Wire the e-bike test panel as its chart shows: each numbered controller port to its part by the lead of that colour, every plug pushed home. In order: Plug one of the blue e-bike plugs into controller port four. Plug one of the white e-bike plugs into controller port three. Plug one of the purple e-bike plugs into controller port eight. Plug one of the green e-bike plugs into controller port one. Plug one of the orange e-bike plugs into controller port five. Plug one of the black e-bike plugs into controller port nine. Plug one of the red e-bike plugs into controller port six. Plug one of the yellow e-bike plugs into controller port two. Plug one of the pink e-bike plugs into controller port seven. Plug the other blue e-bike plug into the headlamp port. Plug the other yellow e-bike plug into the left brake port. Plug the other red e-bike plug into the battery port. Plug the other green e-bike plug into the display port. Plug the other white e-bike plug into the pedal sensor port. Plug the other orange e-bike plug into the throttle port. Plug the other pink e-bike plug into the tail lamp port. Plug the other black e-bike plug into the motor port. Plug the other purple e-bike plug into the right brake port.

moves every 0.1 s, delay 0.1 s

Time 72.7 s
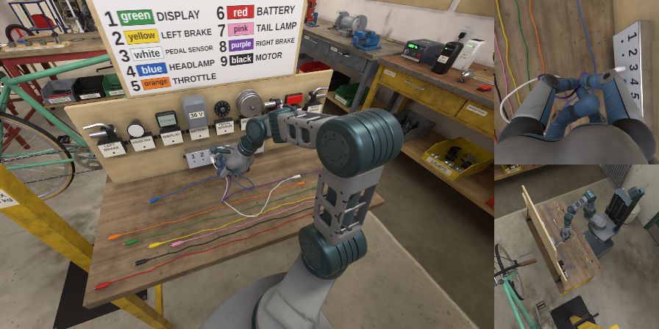C544 R481638385453586520550508586003t500490657i520500657m500512657r523500598e543552317 E473543

R531500512505518503500
R531501512505518503500
R531502514505518502500
R530503515506518502500
R529504516506518501500
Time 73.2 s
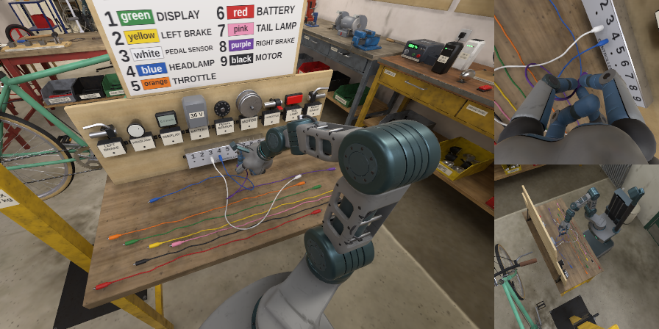C544 R498639392459581542575504566003t500490657i520500657m500512657r523500598e549552308 E473543

R529506517506518501500e505499497
R527507520506517501500
R524509522505516501500
R514512527504513500500
R504513531503509499500i505500502
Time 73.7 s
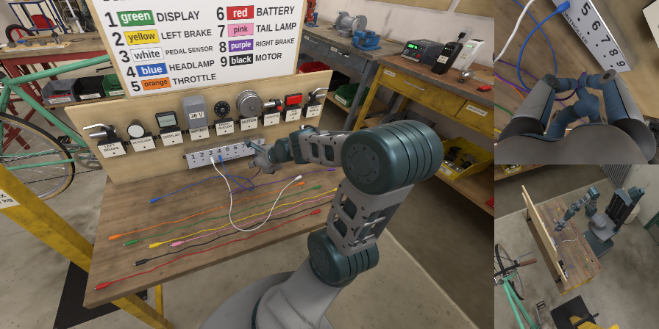C544 R512643403473575560592501540003t500490657i519500657m500512657r523500598e550552308 E473543

R496513531
R492512528501501500500
R491510523i501500500
R492509519i499500499
R495505512
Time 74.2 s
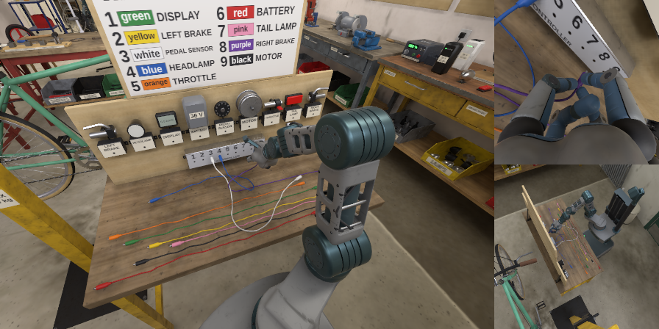C544 R510649417477574563594500535003t500490657i523500658m500512657r523500598e544554323 E473543

hold
hold
R500500499
hold
hold
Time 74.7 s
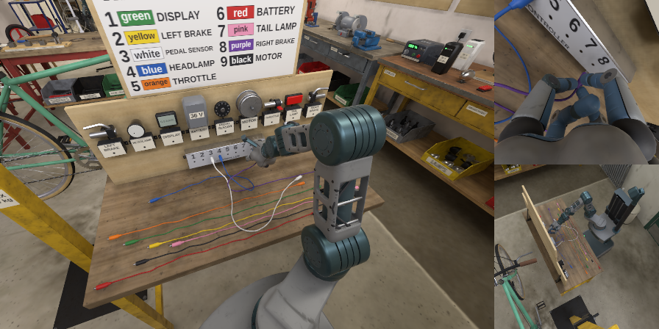C544 R509650419477574563594500535003t500490657i522500657m500512657r523500598e542555326 E473543

hold
hold
R500500501501500501500
R499500503503500501500
R499501503504500501500
R499501503504500501500
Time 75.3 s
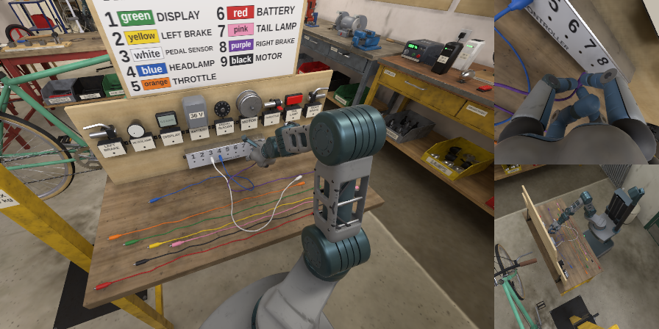C544 R509650420476573564594500535003t500490657i522500657m500512657r523500598e542555326 E473543

R499500503504500502500
R499500503504500502500
R499500503503500501500
R499500503503500501500
R499500504503500501500
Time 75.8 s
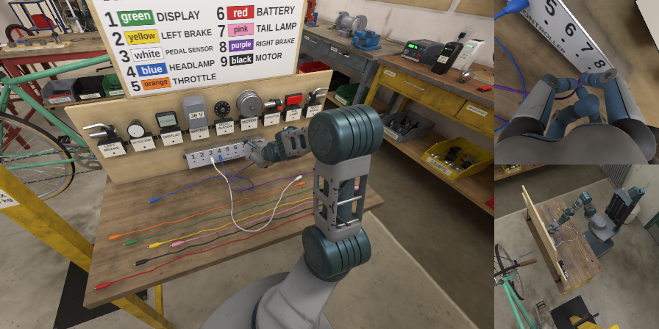C544 R509650422474568569594500535003t500490657i522500657m500512657r523500598e542556327 E473543

R499501503
R499500504501500500500
R499500504
hold
hold
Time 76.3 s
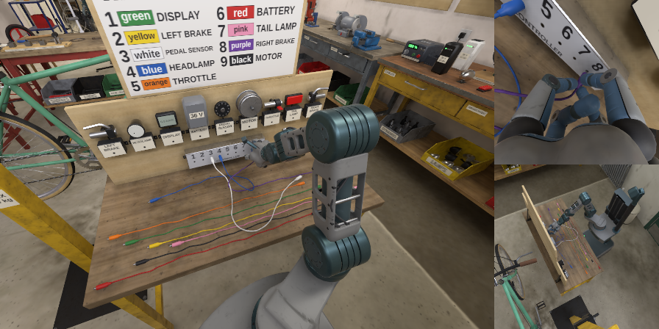C544 R508650424474565571594500535003t500490657i522500657m500512657r523500598e541556329 E473543

R498499503
R498499505
R497500507
R497500508
R496499509
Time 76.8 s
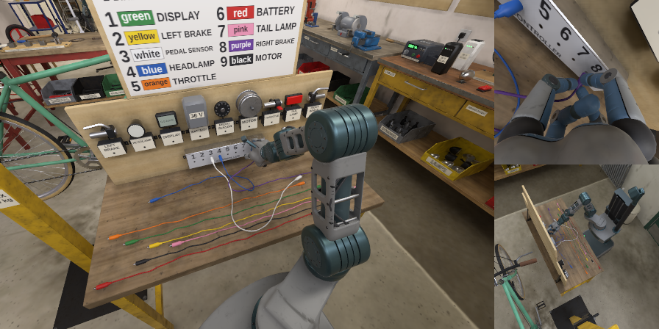C543 R508650425474566571594500535003t500490657i522500657m500511656r523500598e541557330 E473543

R496499510
hold
hold
hold
R499499502
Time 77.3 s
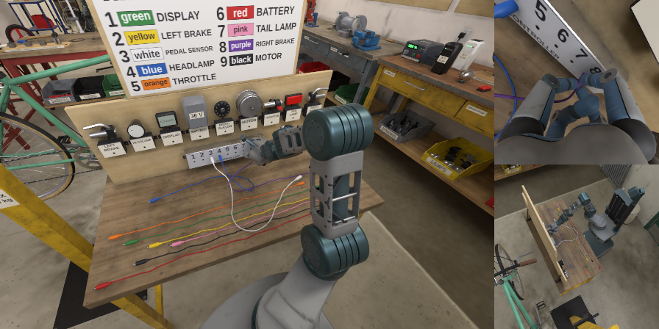C543 R507650426474566571594500535003t500490657i522500657m500511656r523500598e540557331 E473543

R500498497
R501499494
R502500491
R503500489
R504500490
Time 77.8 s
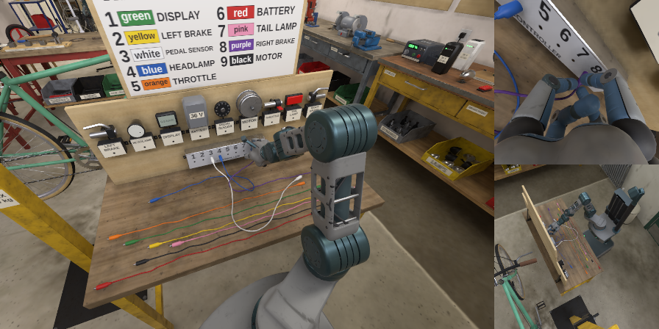C544 R508650424474565571594500535003t500490657i522500657m500512657r523500598e541556329 E473543

R504500494
R502500497
hold
hold
hold
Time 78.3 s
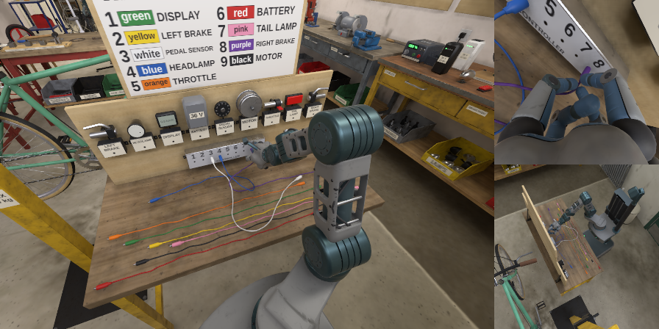C544 R509650421474565571594500535002t500490657i522500657m500511656r523500598e542556327 E473543

Rt500494501i508500499m500505501
R499500499
Ri509500499
Rt500498500i511500501
Ri512500501
Ri513500501
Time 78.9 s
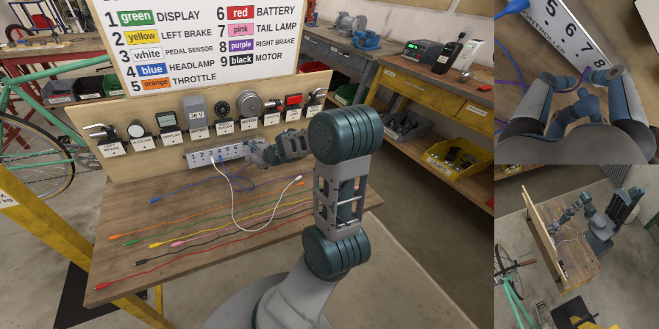C544 R509650421474565571594500535012t500484658i532500656m500516657r523500598e542556327 E473543

hold
Ri506500500
hold
hold
R503489495500501500500
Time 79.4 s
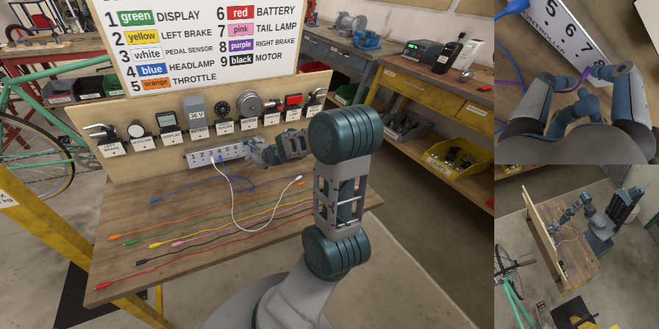C544 R509650421474565571594500535013t500484658i545500657m500516657r523500598e542556327 E473543

R507480489499503500500
R513479484496508499500
R517485484493513498500
R518492487492516498500
R519498488492517498500
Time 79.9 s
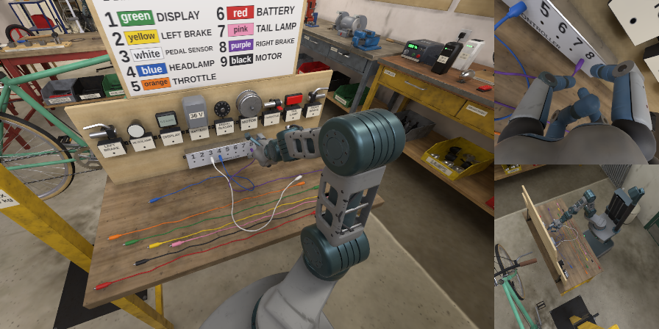C544 R514642416482569570597500525013t500484658i545500657m500516657r523500598e544552317 E473543

R520501490491518498500
R520502491491518499500e499501500
R520501491491518500500
R521501490491518500500
R519501491491518501500
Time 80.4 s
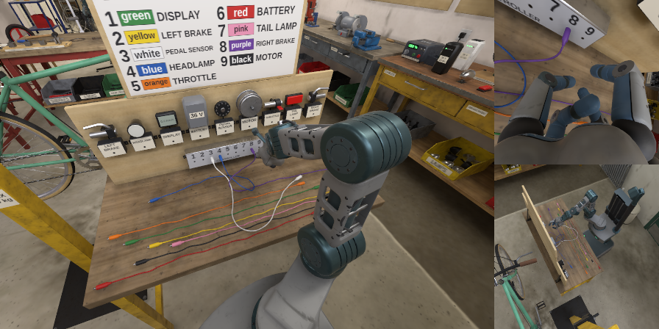C544 R524642410503579561600501494013t500484658i545500657m500516657r523500598e544552314 E473543

R519502491491517501500
R521502491491517502500
R521502491492518502500
R520502491492518503500
R520501491492517503500
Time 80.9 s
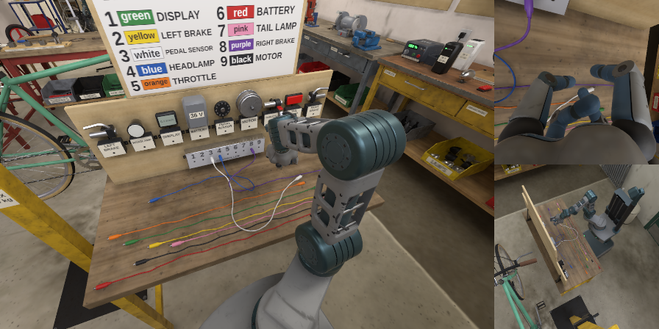C544 R536643404517588544593500463013t500484658i545500657m500516657r523500598e542552316 E473543

R521501491492517504500
R521501491492517505500
R521502491493517505500
R522502491493517505500
R522501491494517506500
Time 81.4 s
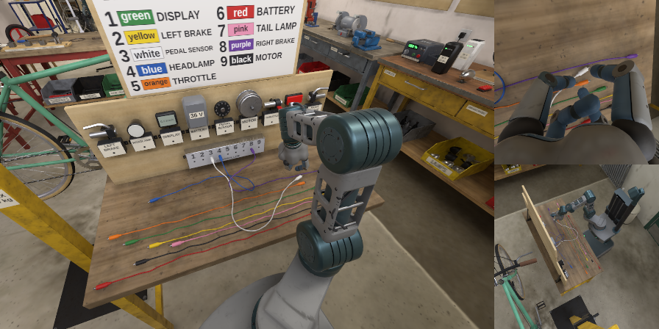C544 R547644399521595525577500436013t500484658i545500657m500516657r523500598e543552319 E473543

R522501491494517506500
R522502490494517506500
R522502491495517507500
R522502491496517507500
R522504490496517507500
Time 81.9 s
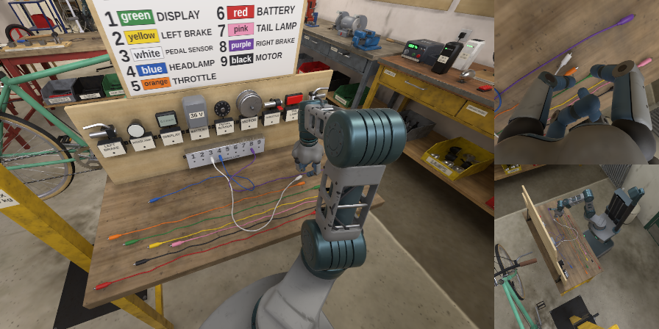C544 R558645393515598509553500415013t500484658i545500657m500516657r523500598e547553321 E473543

R518513492497514507500
R515522494498510505500
R509526497499506503500e511505510
R504524499
R501515500
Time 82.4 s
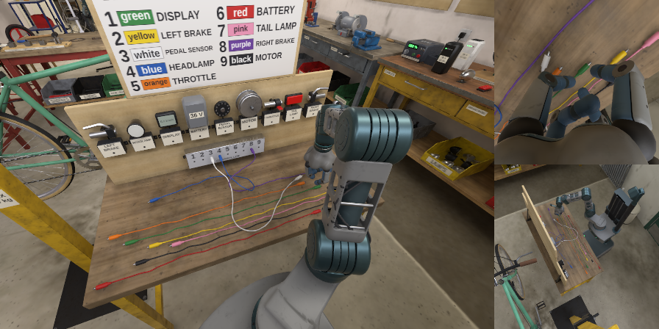C544 R566653389506600502533500406013t500484658i545500657m500516657r523500598e553555325 E473543

hold
hold
hold
hold
R501502500502500501500
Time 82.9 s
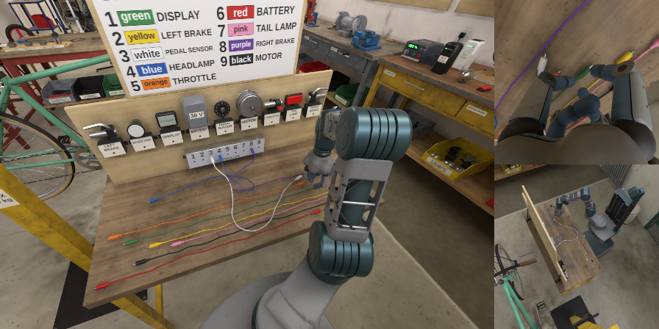C544 R567657390506600502533500405013t500484658i545500657m500516657r523500598e554556327 E473543

R502505499504499503500
R503507498505499505500
R502507499506500505500
R502508499505500504500
R501508500504500503500
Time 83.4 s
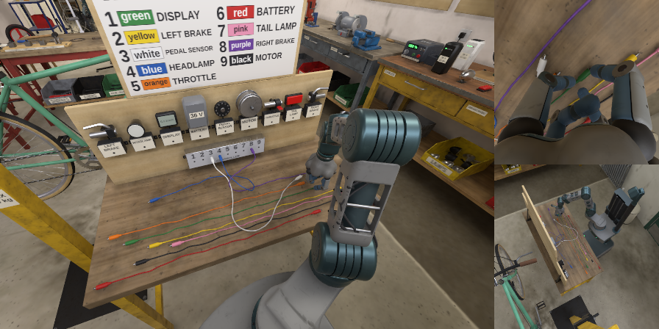C544 R567660389500600509533508406013t500484658i545500657m500516657r523500598e556555324 E473543

R500509500
R500508500
R500505500
hold
Ri499500500
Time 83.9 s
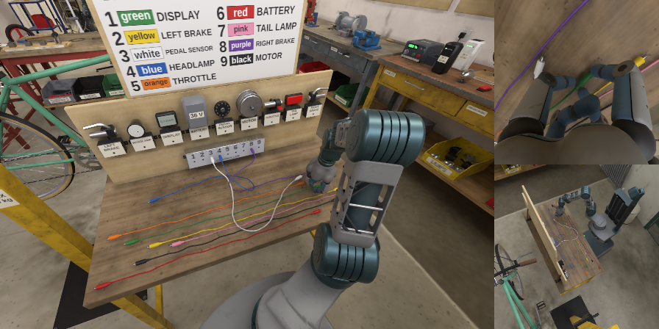C544 R568663390498599512533512406013t500484658i546500657m500516657r523500598e558556325 E473543

hold
hold
Rt500502500m500498499
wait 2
Rt500502500m500498500
Rt500502500
Rt500503500
Rt500503499m500498499
Rt500504499m500497499
Rt500504498
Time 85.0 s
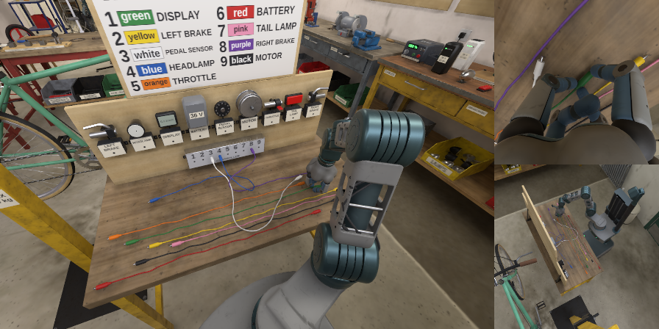C544 R568663389498599512533512406005t500489657i546500657m500513657r523500598e558556325 E473543

hold
Rt500504498
Rm500497499
hold
R500500500
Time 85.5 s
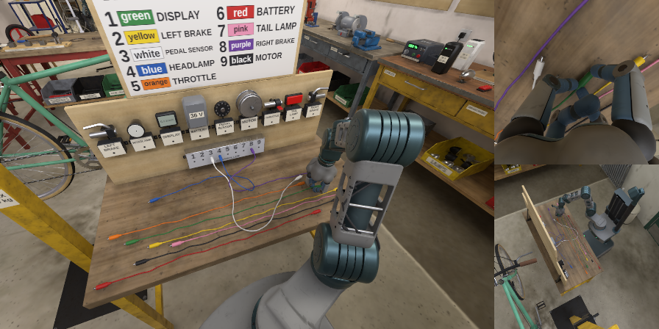C544 R568663389498599512533512406003t500491657i546500657m500513657r523500598e558556325 E473543

R500498500
R499496500500500499500
R499493499501500496500
R499490498503500494500m500496498
R500488498503501492500
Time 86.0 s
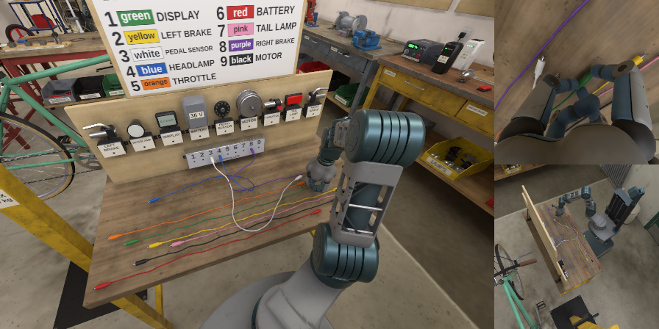C544 R567662389500599513533512406003t500491656i545500657m500513657r523500598e557555323 E473543

R499487498503502491500
R498487499503501490500
R499488498503501491500
R499490498502501493500
R499493499502501495500
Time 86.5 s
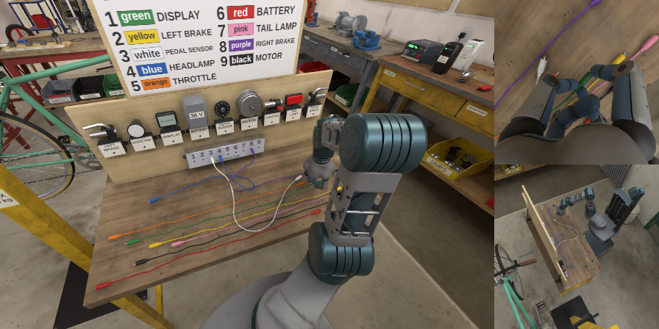C544 R568655388516597519533513406003t500491656i545500657m500513657r523500598e551553317 E473543

hold
R500499500500500499500
hold
hold
R500500500i489500500
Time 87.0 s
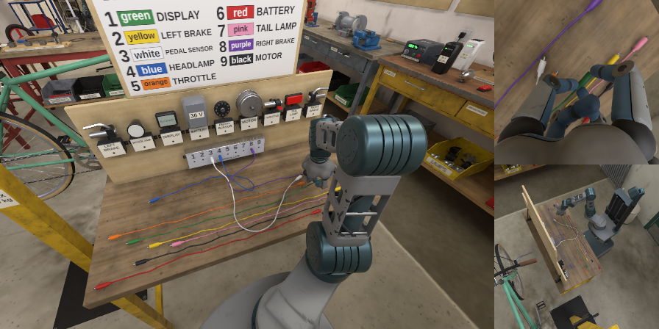C544 R567654388520596520533512406003t500491656i545500657m500513657r523500598e550552315 E473543

Ri493500502
Ri493500502
Ri493500502
Ri490500500
Ri488500499
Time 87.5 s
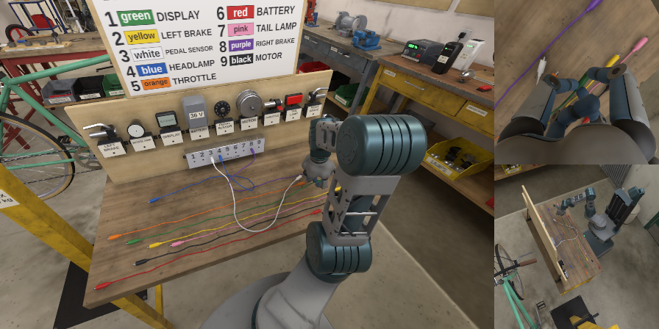C544 R567654388520596520533512406003t500491656i537500659m500513657r523500598e550552315 E473543

Ri487500498
hold
hold
hold
hold
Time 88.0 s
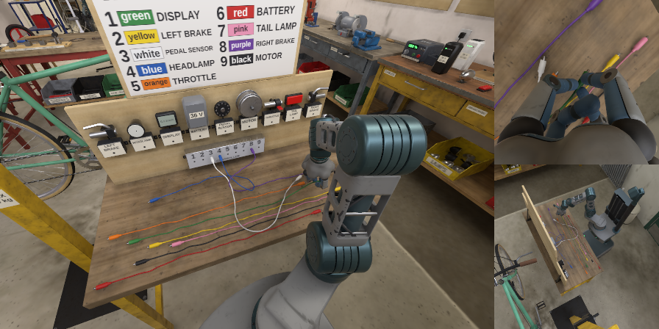C544 R567654388520596520533512406003t500491656i523500658m500513657r523500598e550552315 E473543

R499498500
R496489498500499500500i498500499
R489480495500497499500
R475478494500492497500
R462482495500488495500
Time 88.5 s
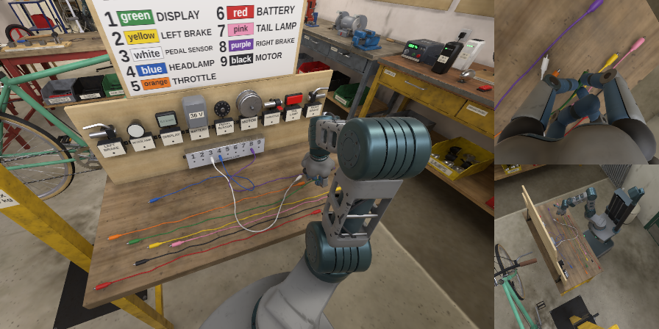C544 R565649387520596520535512407003t500491656i523500658m500513657r523500598e549552311 E473543

R455488496501484494500e495500488
R453493496502482494500e497500493
R453496496502482495500e496500497
R452497497502482495500e495501500
R452496497502482495500
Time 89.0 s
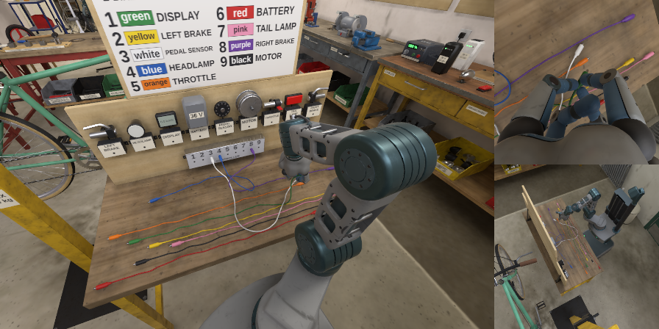C544 R543643385523593529560510421003t500491656i522500657m500513657r523500598e546552305 E473543

R453496497503482495500
R453496497503482495500
R454496497504482495500
R454496496504482496500e493499512
R454496496504482496500e491498514
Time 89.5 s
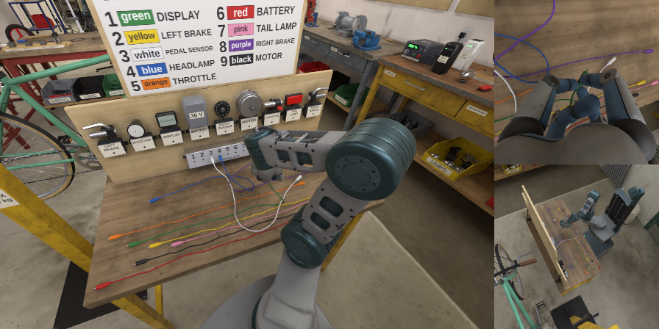C544 R518641384520589542584507446003t500491656i522500657m500513657r523500598e543552307 E473543

R455497497504482496500
R454497497505482497500
R453496497505482498500
R455496497505482498500
R455496497506482498500
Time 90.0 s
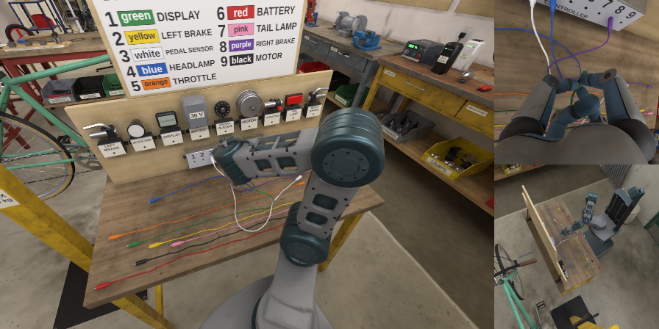C544 R493639382510584554597504476003t500491656i522500657m500513657r523500598e537551313 E473543

R455496496506482498500
R455496496506482499500
R455496497506482499500
R455497499506481500500
R456500504506482500500
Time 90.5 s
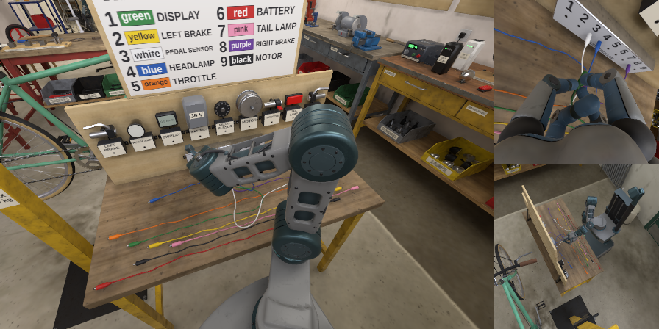C544 R469637381493577563600501509003t500491656i522500657m500513657r523500598e527551316 E473543

R462506518504487500500
R468514530503491501500
R478521535
R487523532
R493523523
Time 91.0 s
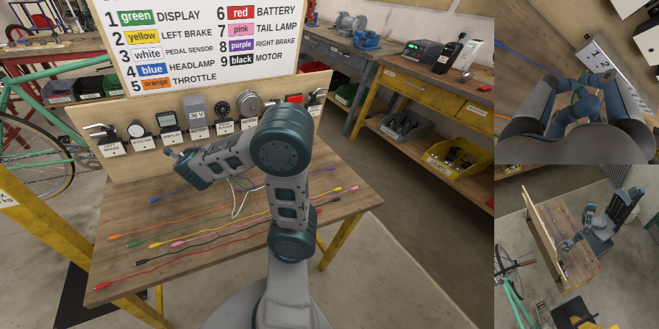C544 R450642391480573565595500530003t500491656i522500657m500513657r523500598e512553321 E473543

R498521513
R501513506
R501505502500500500500
hold
hold
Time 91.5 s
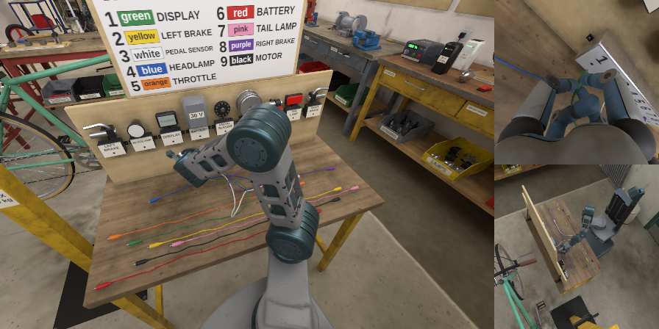C544 R448650398480573565595500530003t500491656i522500657m500513657r523500598e505556326 E473543

R499499505501501501500
R497500508502502501500
R497500509502502501500
R498500507
R499499505501501500500
